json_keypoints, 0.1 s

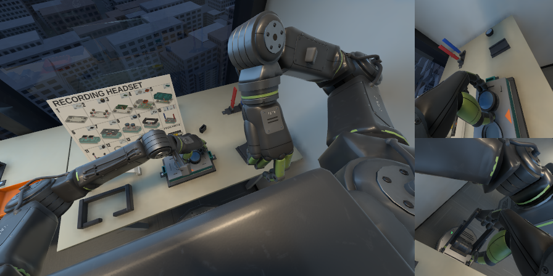R 181 -188 313, -1 1 -100, -100 0 1, 62, tips 15 8 124, 23 85 125, 6 85 125, -10 40 66, -21 39 60. L 346 -65 75, 0 1 -100, -37 93 1, 55, tips 15 -11 124, 24 -82 126, 6 -82 125, -10 -41 66, -21 -40 59. Base. Head -20 58. Camera 87 -24 623, 50 -18 -85, -34 -94 0
{"right": {"points": [182.6, -188.5, 432.8, 221.9, -187.8, 312.3, 140.2, -187.8, 313.3], "thumb": [15.0, 8.5, 124.3], "index": [23.4, 84.9, 125.2], "middle": [6.1, 85.5, 125.3], "ring": [-9.7, 40.4, 66.1], "little": [-21.4, 38.9, 59.5]}, "left": {"points": [346.7, -66.0, 194.5, 332.4, -29.9, 74.9, 360.2, -100.1, 74.2], "thumb": [15.1, -11.4, 124.5], "index": [23.8, -81.7, 125.7], "middle": [6.5, -82.1, 125.5], "ring": [-9.6, -40.5, 66.0], "little": [-21.0, -39.5, 59.1]}, "base": [0.0, 0.0, 0.000], "head": [-0.347, 1.010]}

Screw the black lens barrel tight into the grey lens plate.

{"right": {"points": [182.6, -188.7, 432.8, 222.0, -187.9, 312.3, 140.1, -187.9, 313.3], "thumb": [15.1, 8.2, 124.3], "index": [23.4, 84.4, 125.2], "middle": [6.1, 85.2, 125.3], "ring": [-9.7, 40.3, 65.9], "little": [-21.2, 38.9, 58.7]}, "left": {"points": [347.5, -66.2, 193.4, 319.6, -39.9, 73.6, 375.7, -90.1, 73.2], "thumb": [14.9, -11.3, 124.5], "index": [23.9, -82.0, 125.7], "middle": [6.4, -82.8, 125.5], "ring": [-9.6, -40.5, 66.1], "little": [-21.5, -39.5, 58.4]}}
